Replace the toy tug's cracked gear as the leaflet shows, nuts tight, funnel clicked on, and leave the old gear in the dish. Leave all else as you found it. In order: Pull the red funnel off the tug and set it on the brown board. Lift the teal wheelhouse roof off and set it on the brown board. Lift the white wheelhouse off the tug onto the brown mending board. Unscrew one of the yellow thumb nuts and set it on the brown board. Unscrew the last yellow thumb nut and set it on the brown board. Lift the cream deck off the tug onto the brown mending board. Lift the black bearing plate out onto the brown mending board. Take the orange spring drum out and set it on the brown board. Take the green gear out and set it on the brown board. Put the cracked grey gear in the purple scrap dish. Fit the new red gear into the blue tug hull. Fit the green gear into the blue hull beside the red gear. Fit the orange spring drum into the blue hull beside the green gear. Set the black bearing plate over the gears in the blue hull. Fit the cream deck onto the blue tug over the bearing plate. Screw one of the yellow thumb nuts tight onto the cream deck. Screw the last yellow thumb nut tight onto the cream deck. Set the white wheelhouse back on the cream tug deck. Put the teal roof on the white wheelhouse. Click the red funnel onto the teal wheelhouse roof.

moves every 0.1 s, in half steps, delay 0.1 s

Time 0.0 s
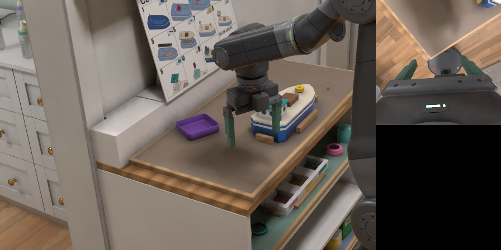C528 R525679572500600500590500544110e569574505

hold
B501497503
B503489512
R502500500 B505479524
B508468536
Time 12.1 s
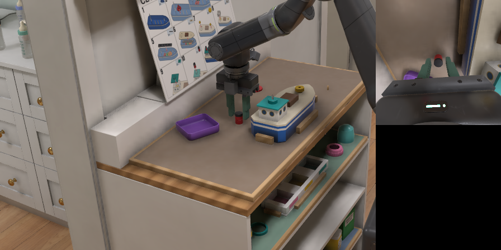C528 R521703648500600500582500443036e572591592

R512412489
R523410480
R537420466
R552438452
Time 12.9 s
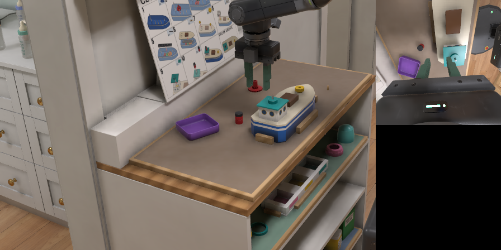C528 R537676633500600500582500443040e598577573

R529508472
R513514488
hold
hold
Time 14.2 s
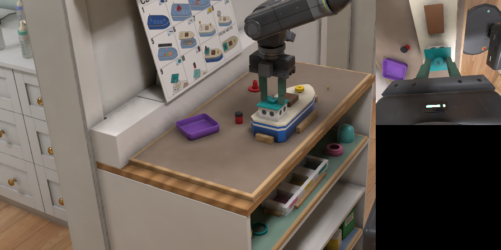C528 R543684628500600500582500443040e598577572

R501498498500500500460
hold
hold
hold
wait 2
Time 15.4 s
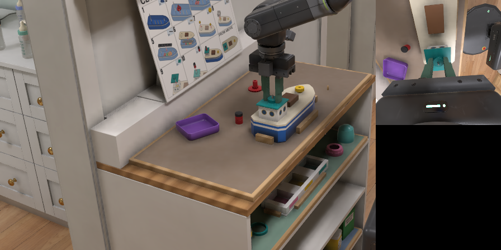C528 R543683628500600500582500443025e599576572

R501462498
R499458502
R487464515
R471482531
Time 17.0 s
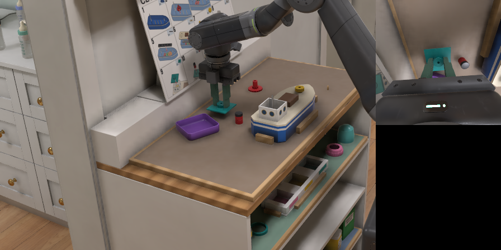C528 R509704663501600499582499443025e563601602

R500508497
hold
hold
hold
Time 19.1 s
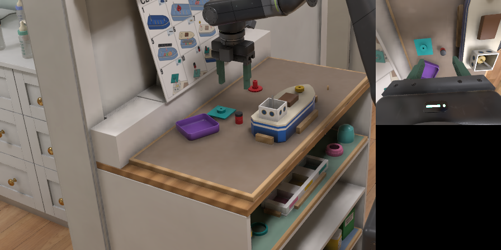C528 R523680648499600501582501443070e582584586

R576480418
R576488420
R570492428
R550502448
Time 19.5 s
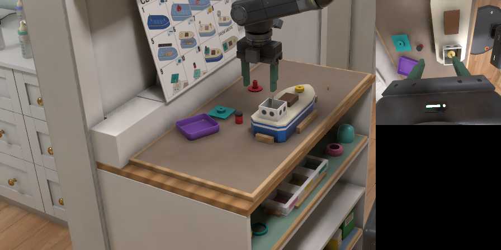C528 R537677634500600501582501443070e594578576

R529512469
R512524486
R504528495
R501520498
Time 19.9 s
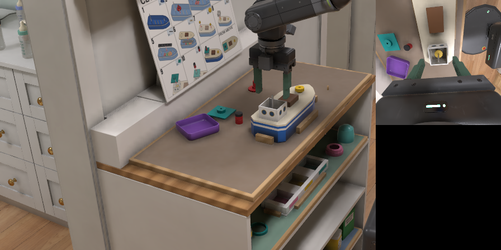C528 R542681628500600500582500443070e599576571

hold
hold
hold
R501508498
R501516498
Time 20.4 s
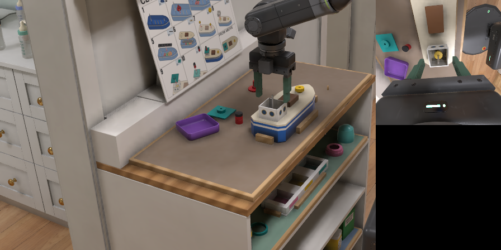C528 R543682628500600500582500443070e599576572

R501526498
R500532500
R501528498
R501518498
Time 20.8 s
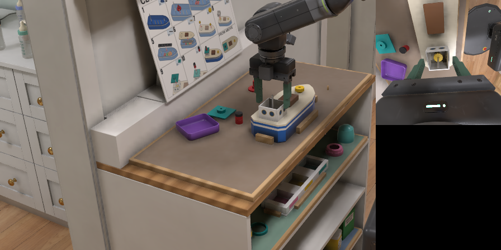C528 R543688628500600500582500443070e596577573

R501508498
hold
hold
R501498498500502500460
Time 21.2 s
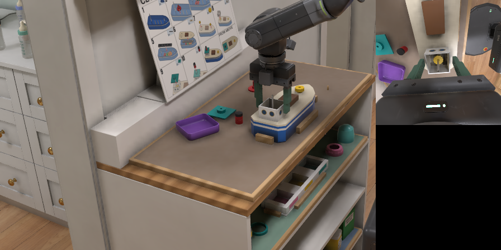C528 R543690628500600500582500443070e595577574

R501498498500502500460
R500498500500500500460
hold
R501500498500500500460
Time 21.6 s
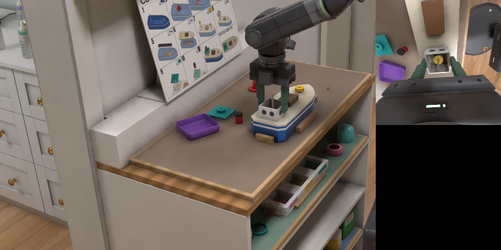C528 R542690628500600500582500443055e595577574

R501500498500500500490
R501500498500500500490
R501500498500500500490
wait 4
R500494500
R500486500
R503474500
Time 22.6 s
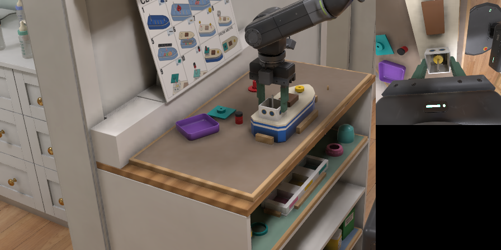C528 R542688628500600500582500443055e596577574

R503464500
R501450498
R501442498
R501444498
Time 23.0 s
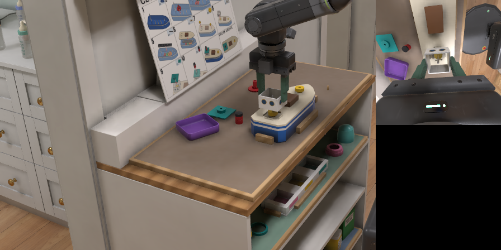C528 R543680628500600500582500443055e599576571

R498452496
R489470482
R476488466
R459506444
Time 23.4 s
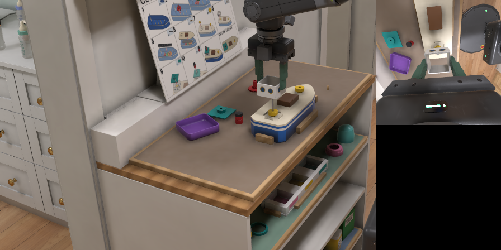C528 R540672624500600500582500443055e603575568

R449522427
R451552429
R462578443
R473596464
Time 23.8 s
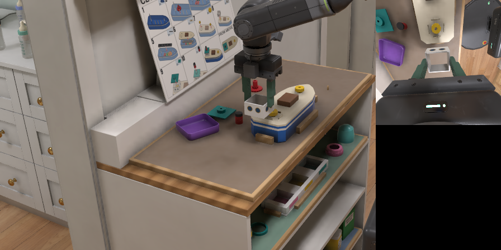C528 R530682610501600500582500443055e597576567

R486600480
R495588490
R500568494
R501542498
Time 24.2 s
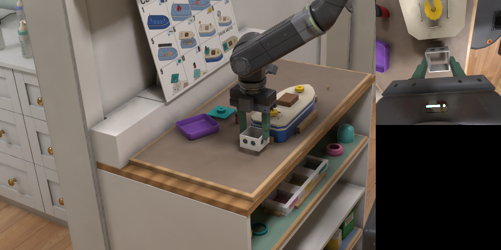C528 R528701608500600500582500443055e585580570

R503522500
R502512501
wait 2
R502510501
R502506501
R502502501
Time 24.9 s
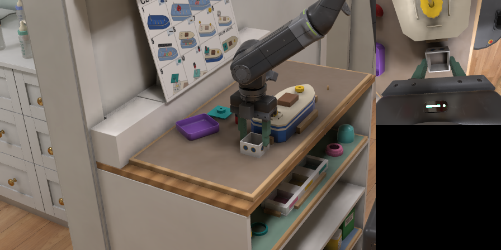C528 R528702607500600500582500443055e584580570

R502500501
hold
hold
R502500501500500500515
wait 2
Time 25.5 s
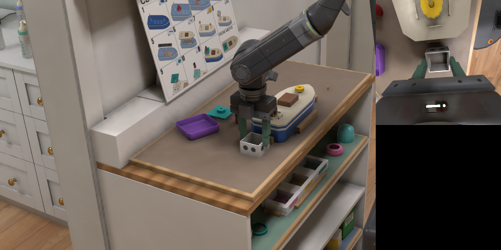C528 R528702607500600500582500443055e584580570

hold
hold
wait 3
R501484498
R503466500500504500469
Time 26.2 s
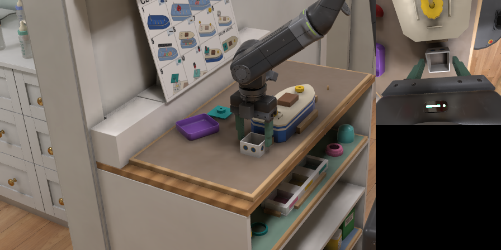C528 R528702608500600500582500443070e585580570

R505440504500526500500
R511420512500554500500
R522412530500580500500
R536420547500598500500
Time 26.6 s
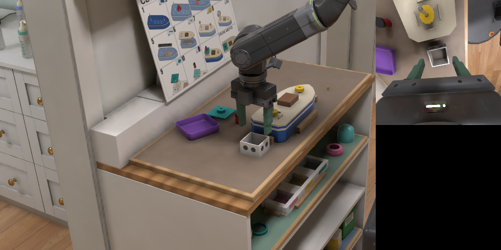C528 R529688609500600500564500423051e595577568

R546438563500602500500
R552458571500598500500
R549480563501576498500
R536500547501552498500
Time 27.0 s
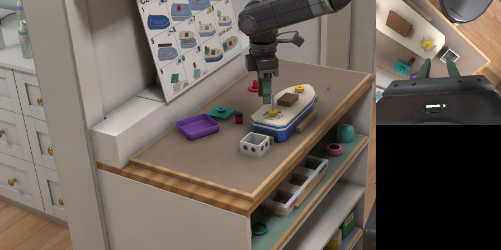C528 R539676623499600499496499400039e601575569

R519528524501526498500
R506550508501510498500
R502550501
R501538498
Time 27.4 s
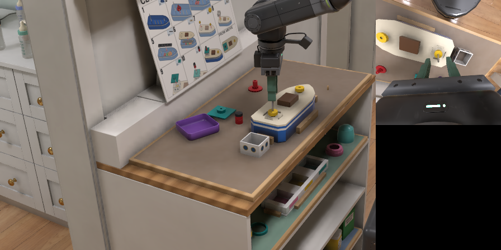C528 R543683628500600500479500402039e598577572

R501520498
hold
hold
hold
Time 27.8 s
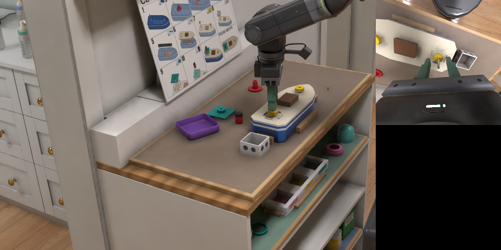C528 R543687628500600500479500402039e596577573

R500512500
R498524499
R500526497
R501522498
hold
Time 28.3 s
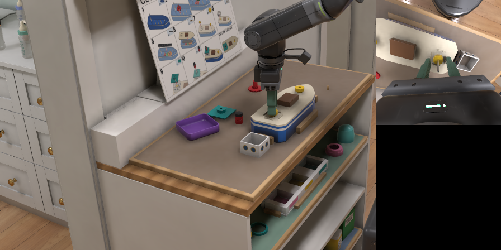C528 R542691628500600500479500402039e594578574

R501504498
hold
R501500498499500502461
hold
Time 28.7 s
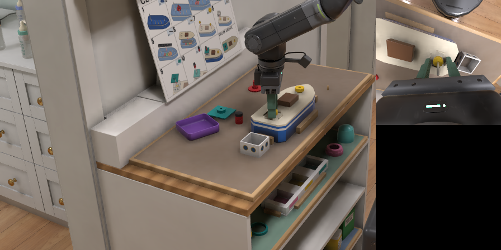C528 R542693628500600500479500402039e594578575

hold
hold
hold
hold
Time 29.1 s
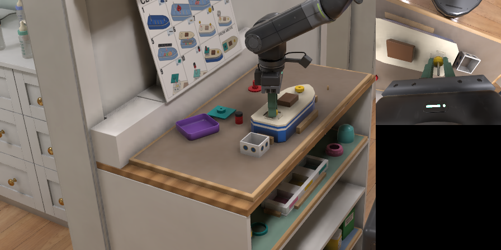C528 R542693628500600499479499402023e594578575

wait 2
R500498500500466500500
R500498500500428500500
R500498500502404501500
R501498498502394501500
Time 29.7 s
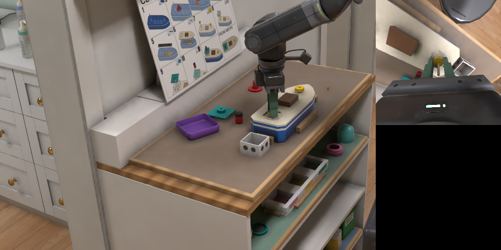C528 R542693628500600499523499403023e594578575

R501498498500388500500
R501498498500386500500
R501498498500388500500
R501498498500388500500
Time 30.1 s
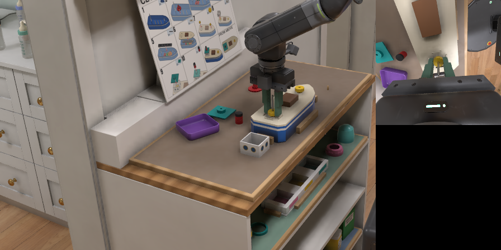C528 R542693628500600500587500451023e594578575

R501498498500388500500
R501498498500386500500
R501498498500386500500
R501498498500388500500
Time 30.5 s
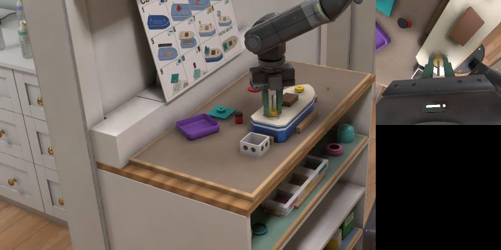C528 R542693628500600500595500532023e594578575

R501498498500388500500
R501498498500386500500
R501498498500386500500
R501498498500388500500
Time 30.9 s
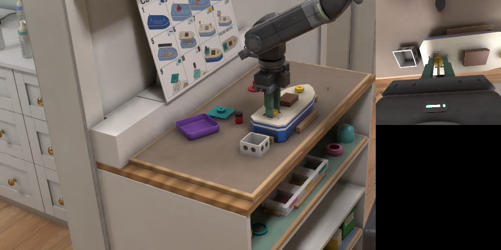C528 R542693628500600500540500591023e594578575

R501498498500388500500
R501498498500386500500
R503498500500386500500
R503498500500388500500
